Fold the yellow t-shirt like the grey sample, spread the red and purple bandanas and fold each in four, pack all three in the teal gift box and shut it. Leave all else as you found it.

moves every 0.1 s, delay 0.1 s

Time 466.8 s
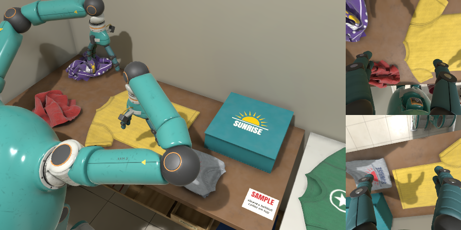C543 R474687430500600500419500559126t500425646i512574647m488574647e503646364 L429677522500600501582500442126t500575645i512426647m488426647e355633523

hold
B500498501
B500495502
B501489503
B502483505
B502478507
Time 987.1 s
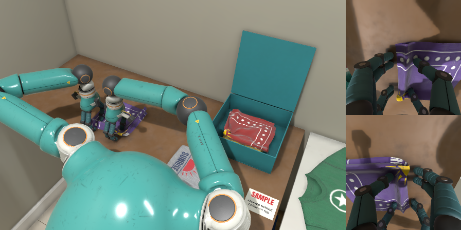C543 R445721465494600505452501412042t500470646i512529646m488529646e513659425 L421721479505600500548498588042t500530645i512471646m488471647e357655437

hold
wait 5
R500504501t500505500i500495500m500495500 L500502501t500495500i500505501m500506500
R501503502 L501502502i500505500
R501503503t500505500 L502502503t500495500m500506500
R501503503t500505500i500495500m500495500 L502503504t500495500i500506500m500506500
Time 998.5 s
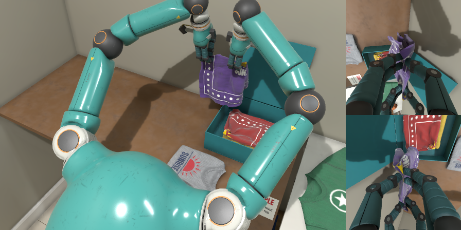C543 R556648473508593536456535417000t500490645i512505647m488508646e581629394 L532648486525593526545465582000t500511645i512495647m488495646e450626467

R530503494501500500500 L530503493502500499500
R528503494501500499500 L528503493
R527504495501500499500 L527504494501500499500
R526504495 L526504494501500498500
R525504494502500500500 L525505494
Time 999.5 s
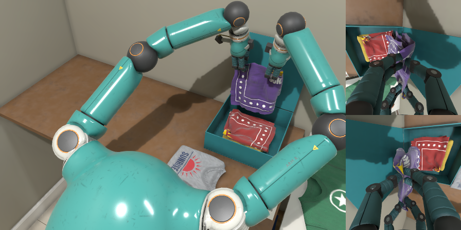C543 R585652467509591540457540419000t500490645i512505647m488508646e595635381 L561653479528591530544461581000t500511645i512495647m488495646e477629452

R510504497 L511503497
R504501499 L504501499
hold
hold
hold
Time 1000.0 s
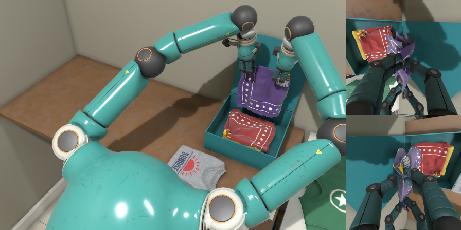C543 R590654465510591540456540420000t500490645i512505647m488508646e597636378 L566654478528591531544460580000t500511645i512495647m488495646e482630448

hold
hold
hold
hold
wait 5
R502502503501499500500 L502501503501501500500
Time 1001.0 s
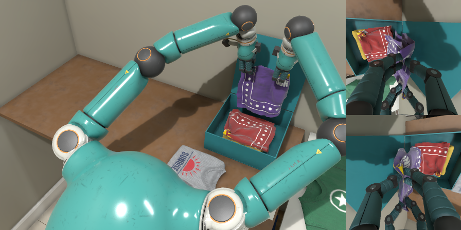C543 R590654465510591540456540420000t500490645i512505647m488508646e597636378 L566654478528591531544460580000t500511645i512495647m488495646e481630449

R504504505502499499500 L505503506501501499500
R506506506502500499500 L506506507501500499500
R506507507 L506507507502500499500
R506507508502500500500 L506507508502500499500
R506508508502500499500 L506508508
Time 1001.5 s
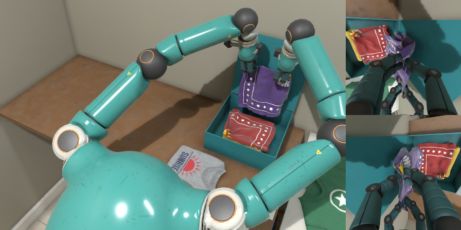C543 R592657469511590543457543420000t500490645i512505647m488508646e597638378 L569657481530590533544457579000t500511645i512495647m488495646e483632448

R507509507 L506509508501500499500
R506510507501500499500 L506510507502500499500
R504510506 L505510506
R503510505501500500500 L504511504
R503512503 L503511502
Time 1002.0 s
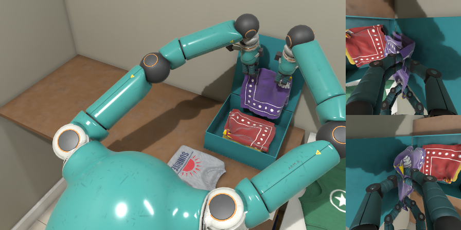C543 R595662472512589545458545421000t500490645i512505647m488508646e598640379 L572662485531589534543455578000t500511645i512495647m488495646e485635448

R502513501 L502512501
R501513501 L501514501
R501514501 L501514501
R500513501 L500513501
R500512499 L499512500
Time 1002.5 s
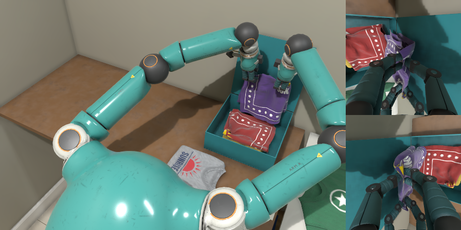C543 R596669473512589545458546422000t500490645i512505647m488508646e600644379 L573669486531589535543455578000t500511645i512495647m488495646e484638451

R499511497e503501494 L498511497
R497509494 L497509494499500500500
R495508491499500501500 L495508492
R495508490498500501500 L494508491498500501500
R495508491498500501500 L495509490
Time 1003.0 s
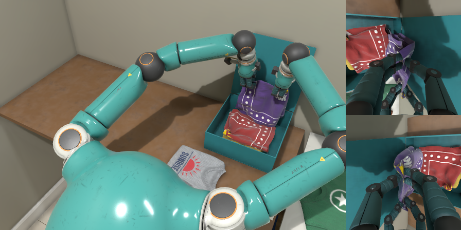C543 R595674470511589544457545421000t500490645i512505647m488508646e602645376 L571674483531589534543455578000t500511645i512495647m488495646e481639456

R495508492498500501500 L495508491498500501500
R496509493498500501500 L496508493498500501500
R497509494 L496509494498500501500
R497509494499500501500 L497509494499500501500
R497508495498500501500 L497509495499500501500
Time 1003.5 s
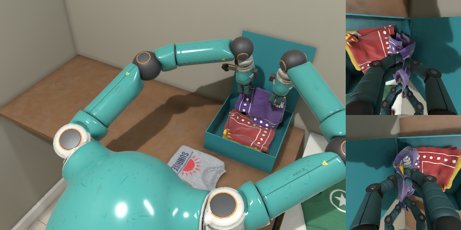C543 R592679466510590542457542420000t500490645i512505647m488508646e604647373 L569679479529591531544459580000t500511645i512495647m488495646e478640459

R497509495 L497509495499500501500
R498509496499500501500 L498509496498500501500
R499508496499500501500 L498508496
R498507497 L498508496499500501500
R498507497499500500500 L498507498
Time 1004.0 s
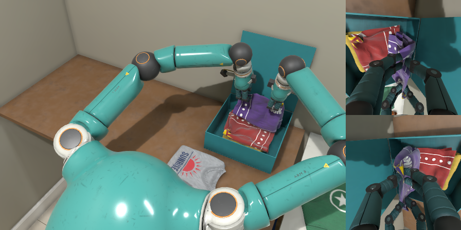C543 R591684464509592539456539419000t500490645i512505647m488508646e605648371 L567684476528592529545461581000t500511645i512495647m488495646e477642461

R499507497 L499506498499500501500e499500500
R500504498499500501500 L499504499e499499500
R500501500 Le499499500
hold
hold
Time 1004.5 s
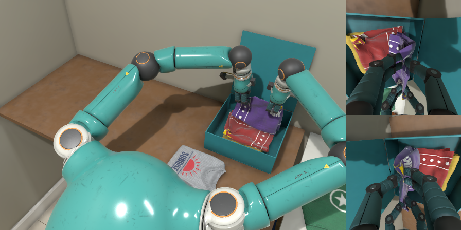C543 R591686463508592538456538419000t500490645i512505647m488508646e605649371 L567686475527592528545463581000t500511645i512495647m488495646e477642461

hold
hold
hold
R498502497500500499500 L499501498
R497505494499501499500 L498503495499500499500
R497506493 L497505494
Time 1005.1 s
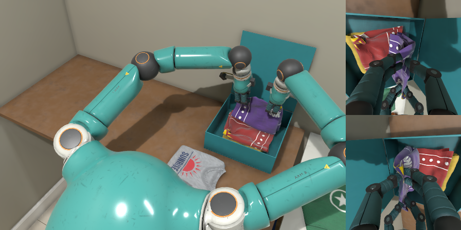C543 R590687462509592538456538418000t500490645i512505647m488508646e605649370 L566687475527592528545463581000t500511645i512495647m488495646e477642461

R497507493499500500500 L496507494499499500500
R497507493499500501500 L496508493499500501500
R496508493499500501500 L496508492499500501500
R496509492498500501500 L496509492499500501500
R496509492498500501500 L495509493498500501500
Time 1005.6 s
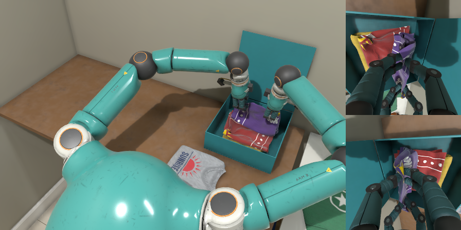C543 R588691458508593536455536418000t500490645i512505647m488508646e606650368 L565690471527593526545464582000t500511645i512495647m488495646e475643463

R496510492498500501500 L495510493498500501500
R495510492498500501500e501499495 L496510492498500501500
R496510492498500501500 L496510491498500502500
R496510492498500502500 L496510492497500502500
R496511493497500502500 L496511492497500502500
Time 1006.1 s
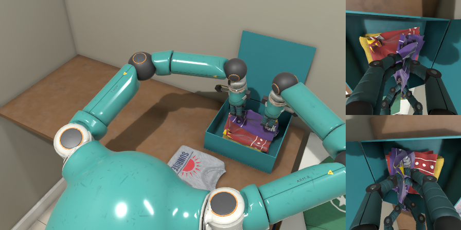C543 R586696453506594533455532417000t500490645i512505647m488508646e607651365 L562696466524594523545468583000t500511645i512495647m488495646e474645465

R496511493497500502500 L496511493497500502500
R496511493496500502500 L496510493497500502500
R497510493496500501500 L496510494497500501500
R497509494497500501500 L497510494497500501500
R497509495497500502500 L497509495497500502500
